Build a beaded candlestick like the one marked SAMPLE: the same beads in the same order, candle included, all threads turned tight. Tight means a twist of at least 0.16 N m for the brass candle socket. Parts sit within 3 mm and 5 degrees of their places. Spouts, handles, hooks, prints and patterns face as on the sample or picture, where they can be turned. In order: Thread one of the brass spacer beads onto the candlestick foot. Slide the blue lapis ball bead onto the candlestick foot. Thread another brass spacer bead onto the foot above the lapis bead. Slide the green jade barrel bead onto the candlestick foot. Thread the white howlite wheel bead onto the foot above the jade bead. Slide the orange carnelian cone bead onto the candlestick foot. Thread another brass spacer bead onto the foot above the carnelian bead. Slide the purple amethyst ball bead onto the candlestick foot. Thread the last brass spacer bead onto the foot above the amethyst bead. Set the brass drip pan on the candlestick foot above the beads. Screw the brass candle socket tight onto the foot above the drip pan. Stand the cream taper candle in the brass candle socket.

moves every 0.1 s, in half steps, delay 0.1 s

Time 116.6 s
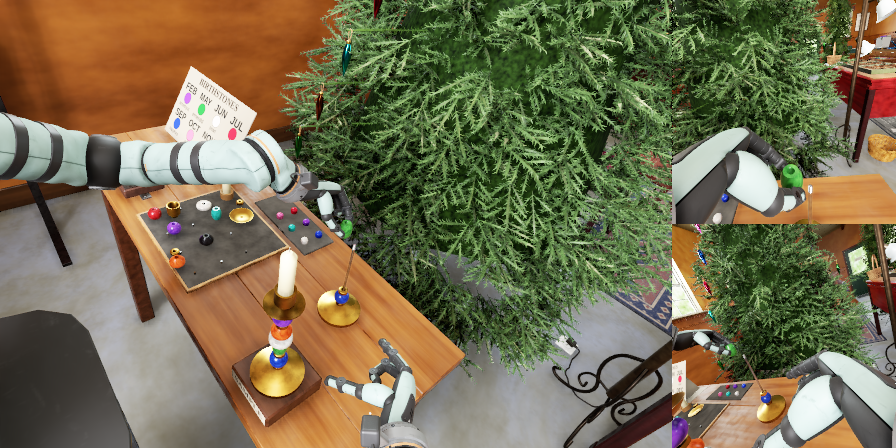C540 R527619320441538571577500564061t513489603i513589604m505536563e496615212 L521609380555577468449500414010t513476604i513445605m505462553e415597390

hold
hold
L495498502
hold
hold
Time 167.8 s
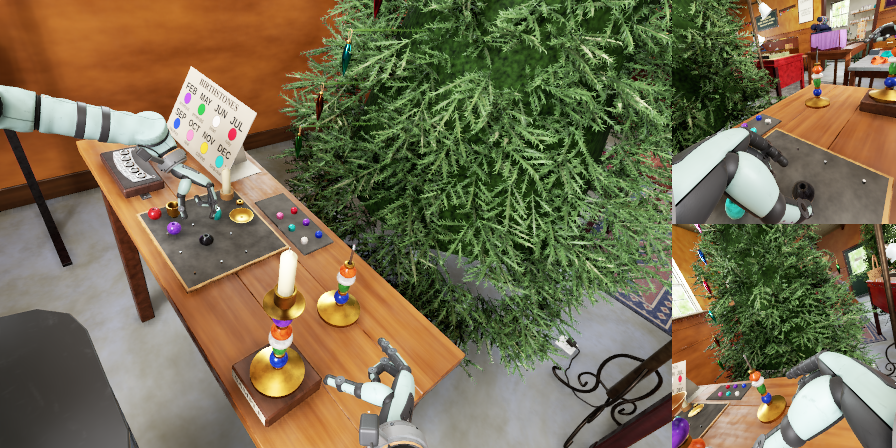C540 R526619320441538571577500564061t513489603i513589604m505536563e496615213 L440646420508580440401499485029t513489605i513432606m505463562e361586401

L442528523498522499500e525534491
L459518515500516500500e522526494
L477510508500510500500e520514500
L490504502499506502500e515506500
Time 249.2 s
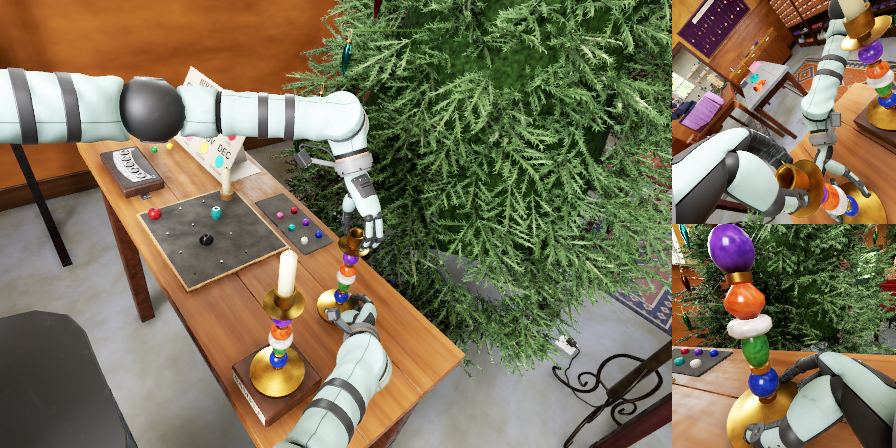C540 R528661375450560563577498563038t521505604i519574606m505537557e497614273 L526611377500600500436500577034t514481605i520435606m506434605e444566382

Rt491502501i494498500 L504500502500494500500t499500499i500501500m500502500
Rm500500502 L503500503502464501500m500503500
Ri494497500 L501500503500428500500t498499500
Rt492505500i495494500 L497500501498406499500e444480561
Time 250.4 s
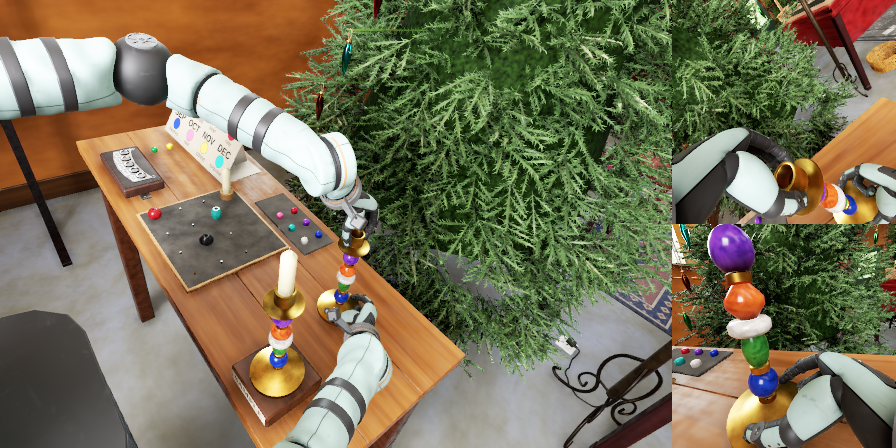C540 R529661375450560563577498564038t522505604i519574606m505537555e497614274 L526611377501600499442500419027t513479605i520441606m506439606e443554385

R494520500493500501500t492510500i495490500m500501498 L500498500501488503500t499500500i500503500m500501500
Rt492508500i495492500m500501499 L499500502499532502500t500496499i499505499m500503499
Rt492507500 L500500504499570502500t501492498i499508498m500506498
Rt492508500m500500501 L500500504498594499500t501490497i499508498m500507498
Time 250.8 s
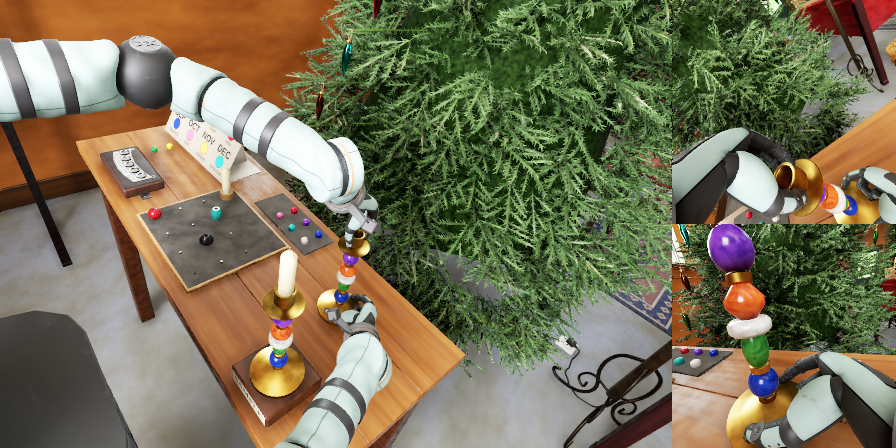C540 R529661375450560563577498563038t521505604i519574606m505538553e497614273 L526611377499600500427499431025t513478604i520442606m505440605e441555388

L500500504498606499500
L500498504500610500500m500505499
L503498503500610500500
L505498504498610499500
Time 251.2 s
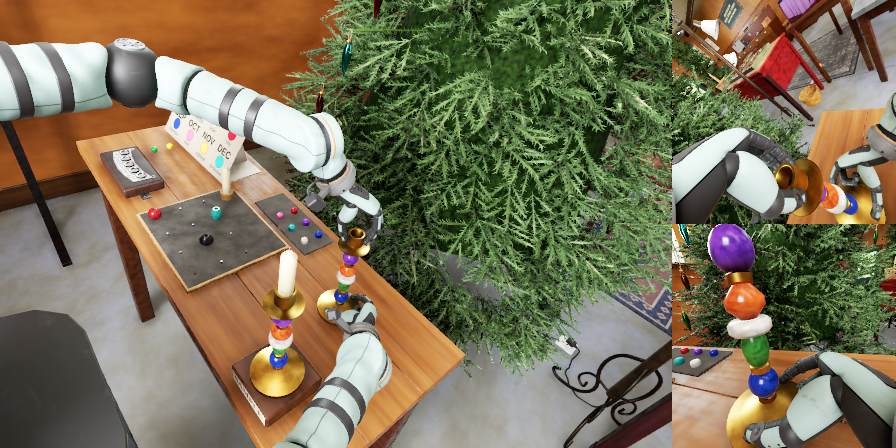C540 R528661375450560562577498563038t521505604i519574606m505538554e497614273 L526612377499600501400499495024t513478604i520442606m505440605e433559394

L505498504498608499500t500492498i499504499m500503499
R496520498 L506498502498600499500t500497500i500501500m500501500
L506498502497580501500t499500500i500499500m500499500
L504498502497516501500t499500500i500498500m500498500
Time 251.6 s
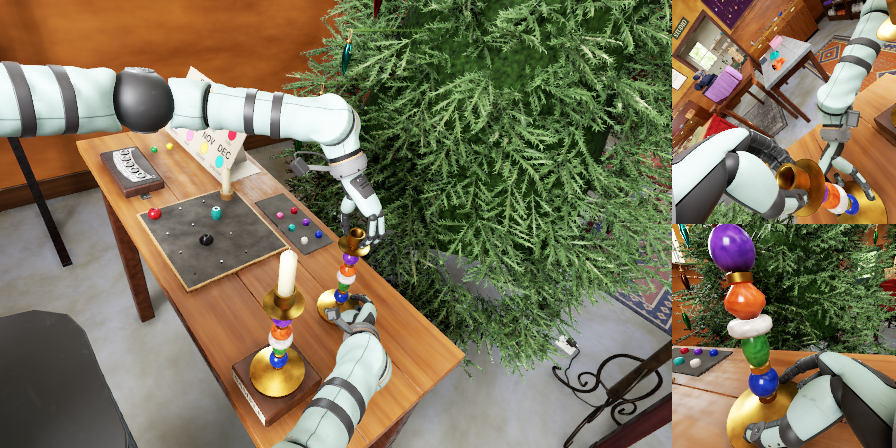C540 R528661375450560562577498563038t521505604i519574606m505538554e497614273 L527611378499600501429499570026t514480605i520442606m505441605e442566385

L502500501500448500500t499501500i500498500m500497500
L497500501500408500500t499501499i500497500m500496500e446476560
Rt491507500i494493500m500500501 L496500500498394499500t500502499i500496500m500496500
L498500499498392499500i500497500m500498500
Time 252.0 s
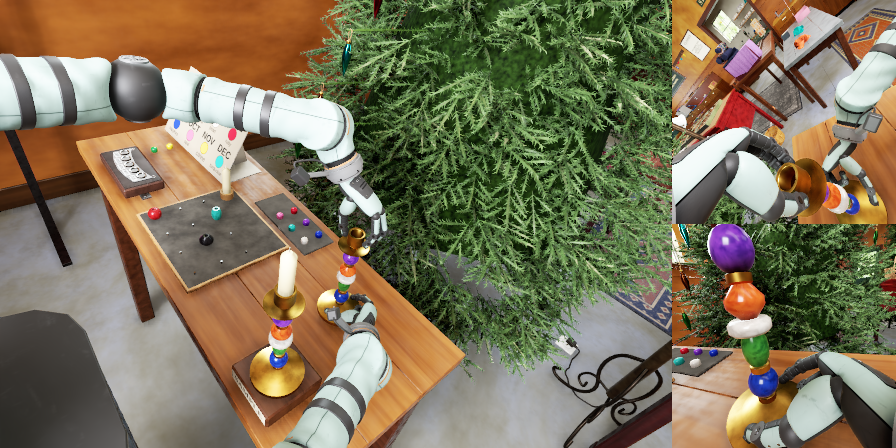C540 R528661375450560562577498563038t521505604i519574606m505538554e497614273 L526612378499600501402499520032t513482604i520438606m506437605e433561394

Rt492506500 L502500496498392499500t500502500i500498500
L503498497498390499500m500501500
Rt492507500i495492500 L504498500500390500500t500498501i500505500m500503500
L504498502500398500500t500496501i500507500m500505500
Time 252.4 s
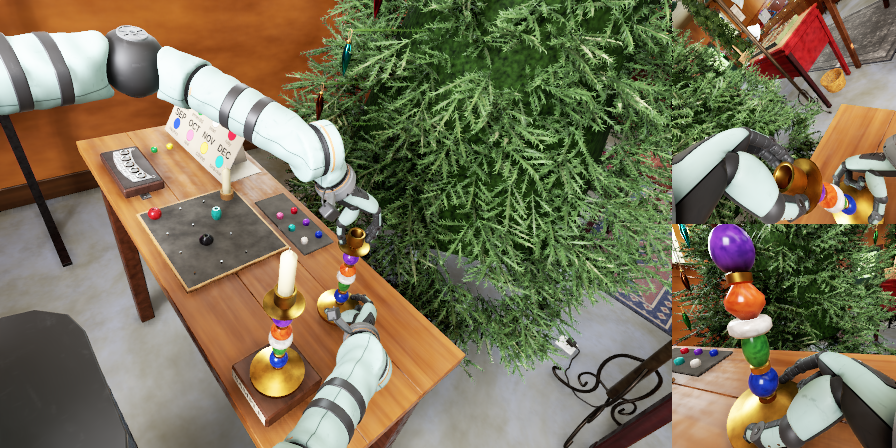C540 R528661375450560562577498563038t521505604i519575606m505538555e497614273 L526612377500600499418499443034t513484604i520438606m505437605e439553390

L502498501502414501500t500496500i500507499m500505500
L501498503502448501500t500495500i499502500m500501500
L500498500500486500500t500495500m500499500
L499498502499532502500t500498500i499501500
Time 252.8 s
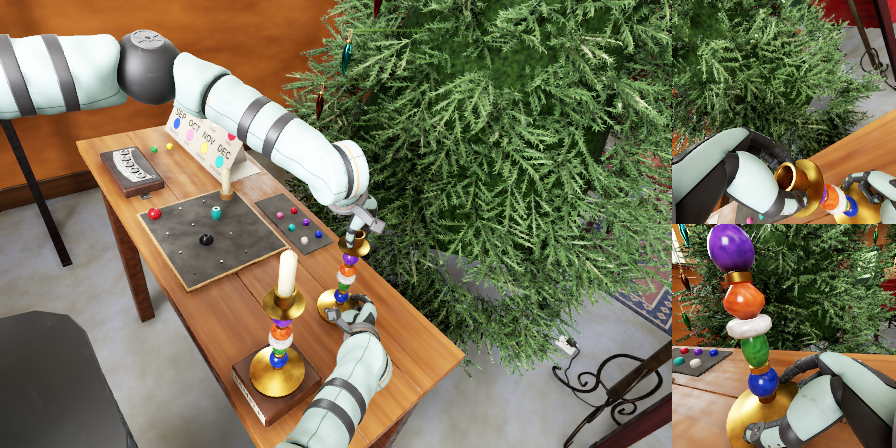C540 R529661375450560563577498563038t522505604i519574606m505538555e497614273 L527611377501600500447500415027t513479605i520441606m506439606e445551383

L498500504499570502500t500498499i499505499m500504499
Rt491506500i494493500 L500500504500594500500t500495498i499508498m500507498e450512552
L501500503500606500500t500491498i499509498m500507498
L501500503497610501500t500490498
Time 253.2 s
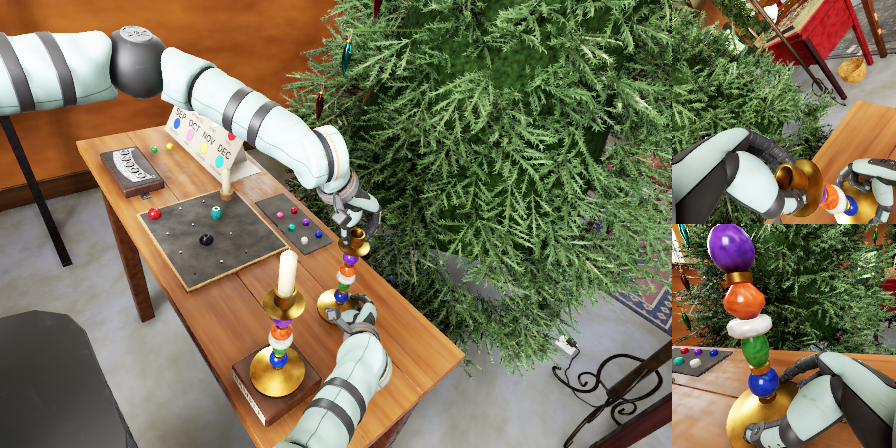C540 R529661375450560562577498563039t521505604i519574606m505538555e497614273 L526612377499600500406499465025t513478604i520442606m506440605e436554393

L503498503497610501500
L502498505498610499500
L505500504498608499500t501493498i500505499m500503499
L505500504498600499500t500497500i500501500m500501500
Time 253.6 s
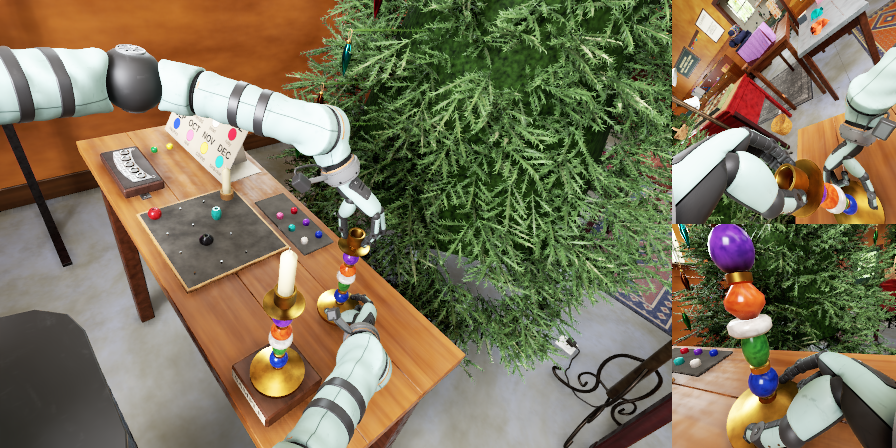C540 R528661375450560562577498563038t521505604i519575606m505538555e497614273 L526611377498600501410498545025t514479605i520443606m506441605e436563392

Rt492507500i495492500 L506498502498588499500t499500500i500499500m500499500
L504500500498554499500t498500500i499498500m500498500
Lt498501500i499498500m500497500
Rm500500499 L500500500498504499500t499501499i500497500m500496500
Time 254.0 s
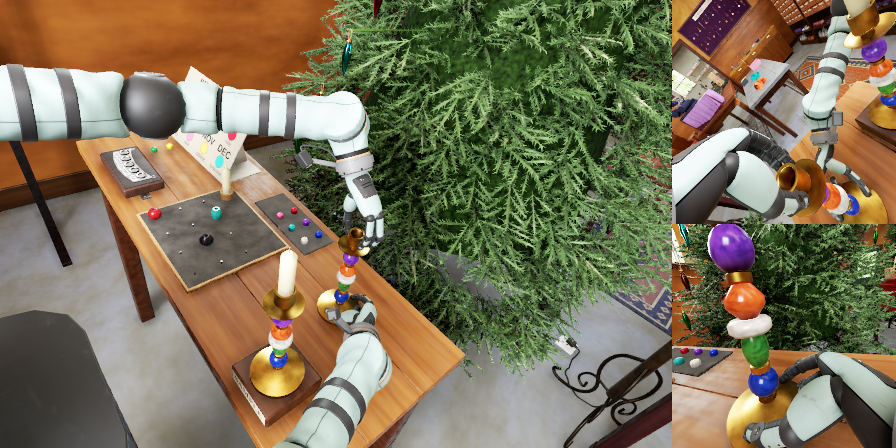C540 R528661375450560563577498563038t522505604i519574606m505538555e497614273 L527612377499600501436499577029t513482605i520441606m506439605e444565382

Lt499502499i500496500m500496500
Lt499502499m500499500
L504500502499494502500
L503498503501462503500t500501500i500499500
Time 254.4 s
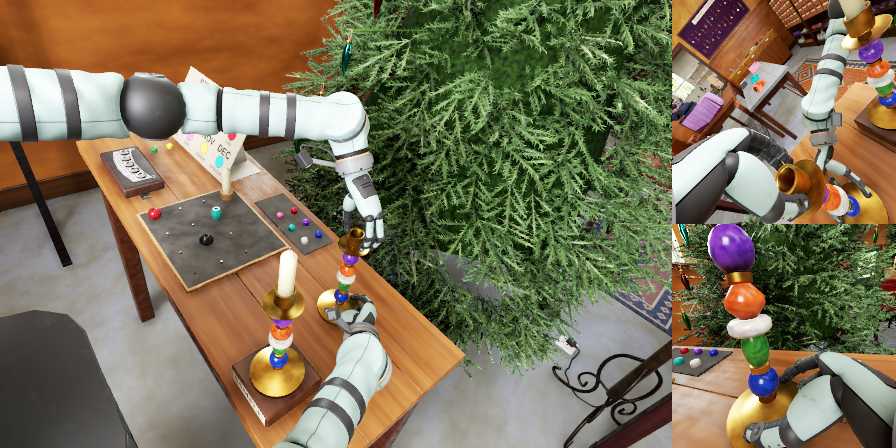C540 R528661375450560563577498563038t522505604i519574606m505538554e497614273 L527612377499600500435500576035t512484604i520437606m506437605e444565382

L500498504502428501500
L495500502501406498500
L496500500498396499500e460448544
L499500497496394498500
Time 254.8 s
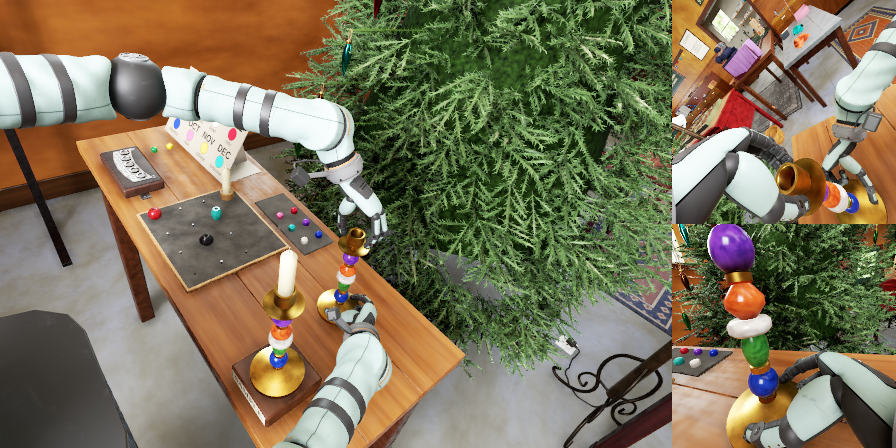C540 R528661375450560562577498563038t522505604i519574606m505538554e497614273 L526612378499600501402498521035t512484604i520437606m506437605e433559394

L501500498498396499500
L501498498498394499500
L500498500499392497500t500498500i500504499m500502500
L501498503501396498500t500496500i500507499m499500500
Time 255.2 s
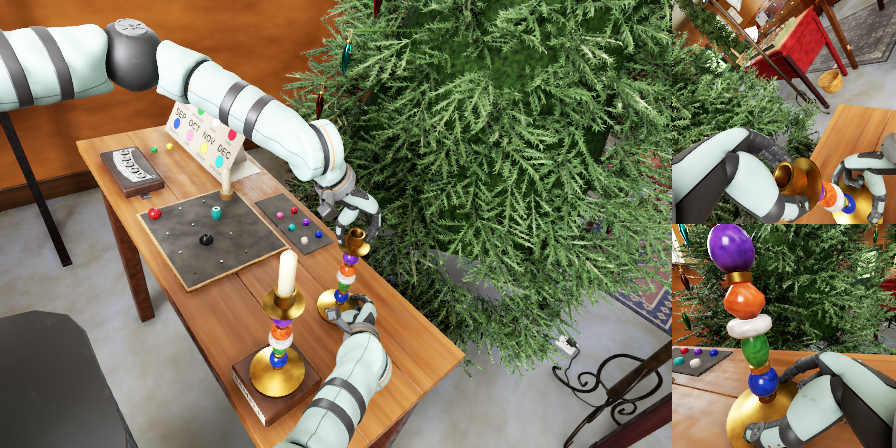C540 R528661375450560563577498563038t522505604i519574606m505538554e497614273 L526612377500600499417499445035t512484604i520437606m506437605e438551390

L502498501502410501500t500496500i500501500
L502498501501444503500t500496500
Rm500499501 L500498500499482502500t500497500
L499498502500528500500t500497500
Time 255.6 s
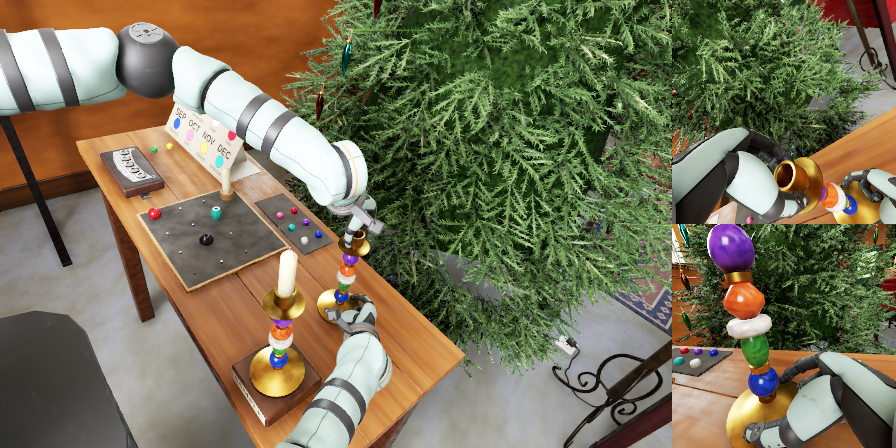C540 R529661375450560563577498563038t522505604i519574606m505537554e497614273 L526612377500600499447500415030t513480604i520438606m505437605e445549383

L500500504500568500500t500497500m501500500e462506545
L500500504499592502500t500497500
L500500504499604502500t500499500
L502500505498608499500t500498499i500504499m500502499
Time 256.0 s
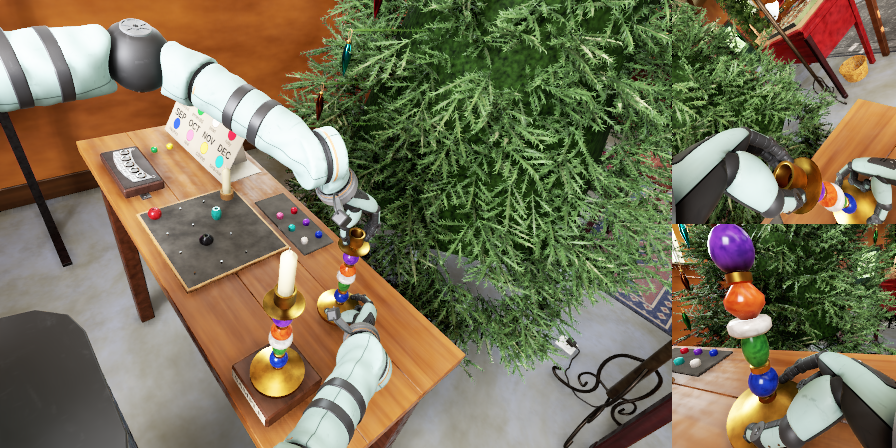C540 R528661375450560562577498563038t522505604i519574606m505537555e497614273 L526612377499600500407499463028t513477604i520438606m506436605e436552392

L503500503498606499500t500494499i500506499m500504499
L505498504498606499500t501491498i500506499m499505499
L505498504498608499500t500492498i499504499m500504499
L505498504498602499500t500497499i500501500m500501500
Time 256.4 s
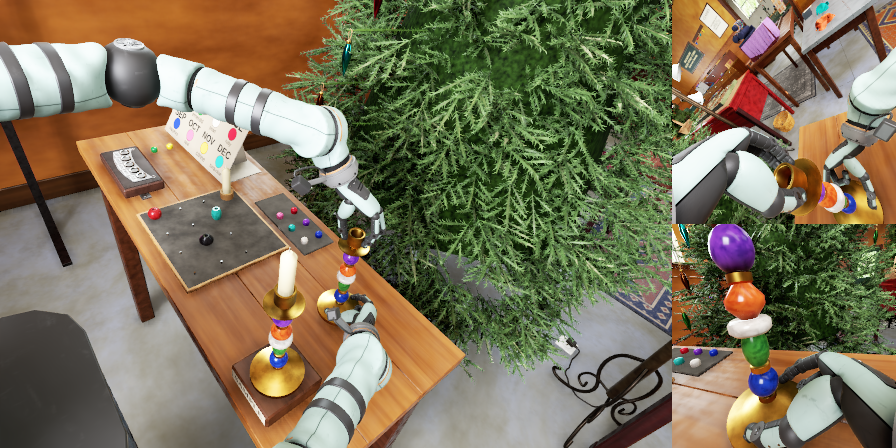C540 R528661375450560562577498563038t522505604i519575606m505537555e497614273 L526612377498600501409498541025t514477604i520440605m505439605e435562393

L506498502498590499500t499500500i500498500m500498500
L504500500498530499500t499501500i500498500m500497500
L503500499498458499500t498501500i500497500m500496500
L499500502500414500500t499500499i500498500m500498500e451470553
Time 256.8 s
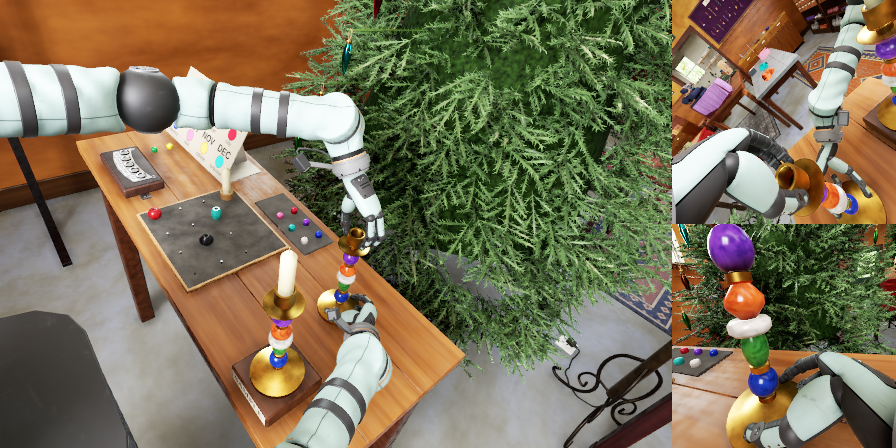C540 R529661375450560563577498563038t522505604i519574606m505537555e497614273 L527612377499600501419499559031t514480605i520438605m505436605e438564390

Rt491506500 L497500501498398499500m500501500
L499500497496396498500
L502498496498396499500t500503500
L503498499498392499500t500504500
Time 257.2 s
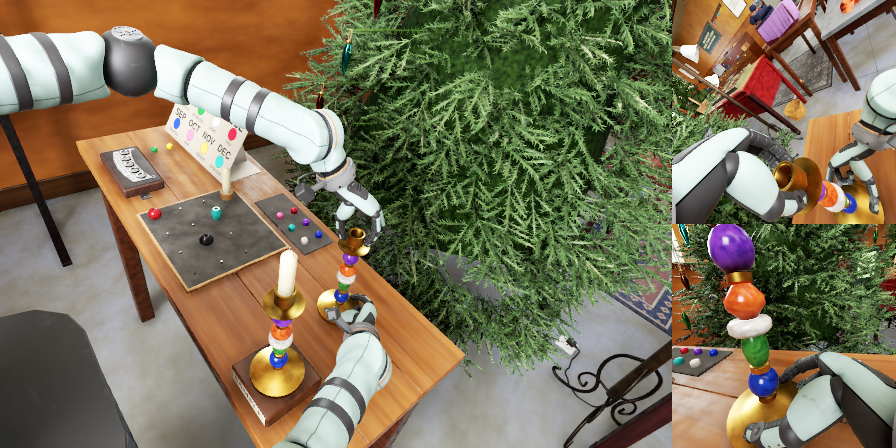C540 R528661375450560562577498563038t522505604i519574606m505537555e497614273 L526612377499600500401499486031t513480604i520437605m505437605e434552394

L502498501500390500500t499502501i500501500
L502498501500396500500t499497501i500505500m500499501
L502496501502406501500e554482438
L502496501502436501500t500495500i500499500
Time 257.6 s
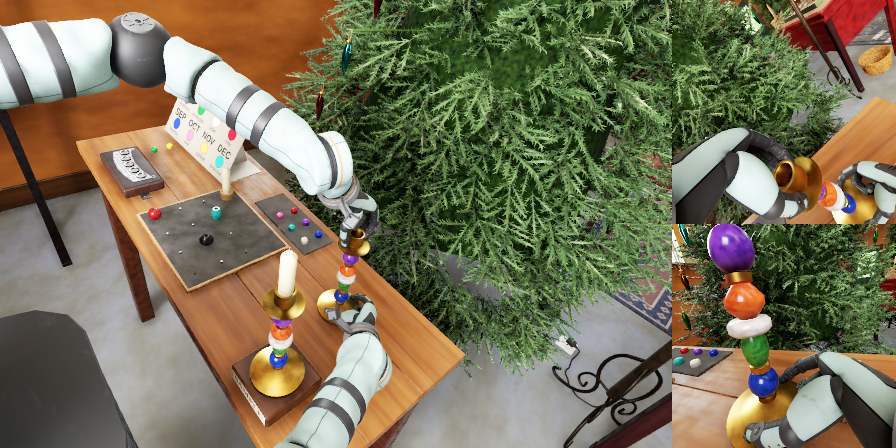C540 R529661375450560562577498563038t522505604i519574606m505537555e497614273 L526612377500600499439499421030t512480605i521439606m505436605e444547384

Lt500495500i499498500
L499498502500520500500t500495500
L498500504500562500500t500496500
L500500504500588500500t500498499i500503499m500503499
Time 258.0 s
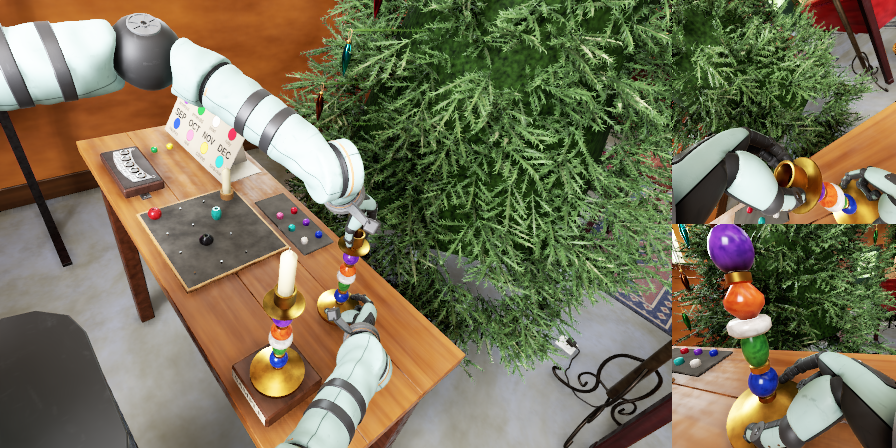C540 R528661375450560563577498563038t522505604i519575606m505537555e497614273 L526612377500600500431500428028t513476605i520437606m505436606e442547386

L502500505499602502500t500494498i500505499m500505499e450520551
L502500505499608502500t501490497i500506499m500506498
L503498503498608499500
L505498504498606499500
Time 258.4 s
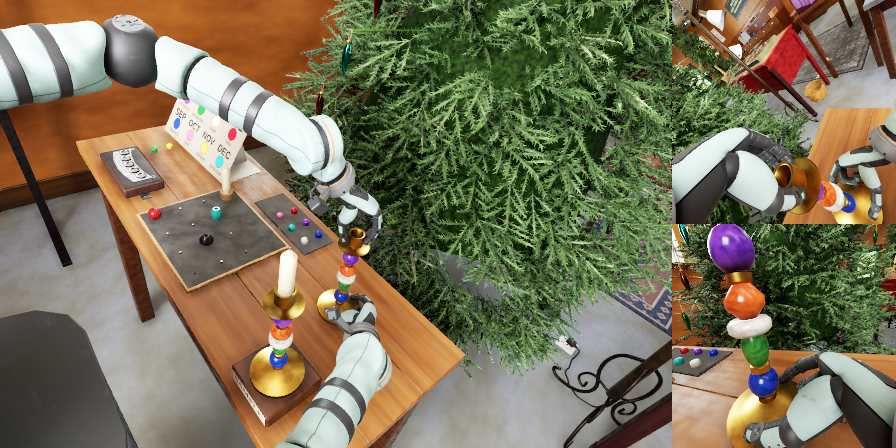C540 R528661375450560562577498563038t522505604i519575606m505537555e497614273 L526612377498600500400498498024t514476604i520440605m505438605e434553394

L507498505498604499500t500490497
L506498502498600499500t499495499i500502500m500502500
L506498502498596499500t499499500i500499500m500499500
L506500500496572498500t499500500m500498500
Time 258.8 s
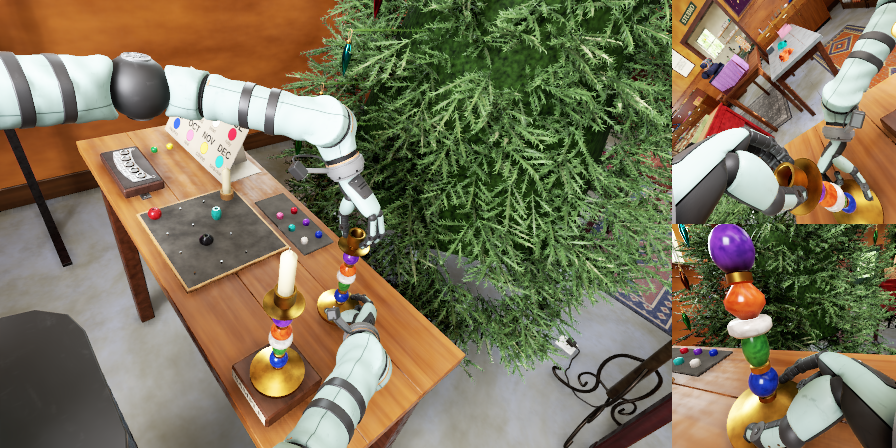C540 R528661375450560562577498563038t522505604i519575606m505537555e498614273 L526612378499600501425498567026t515477605i520440605m505439605e440564387

L503500497496534498500t498501500i500498500m500497500
Lt498501499i500497500m500497500
L502500501500502500500
Li500499500m499500500
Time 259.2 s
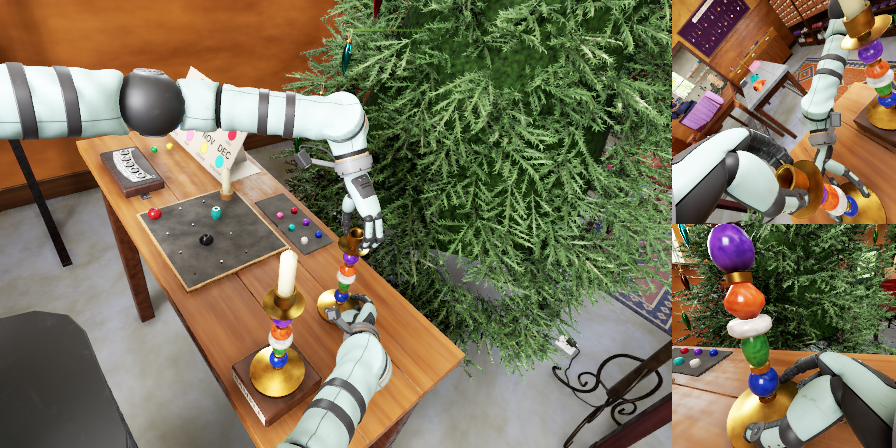C540 R528661375450560562577498563038t522505604i519575606m505537555e497614273 L526612377500600500436499577032t515480605i520437605m505435605e444564383

Ri494493500m500500501 Li500501500m500502500
Lt498499500
L502498501500494500500t498498500
L503498503500462500500
L500500504500428500500e446484562
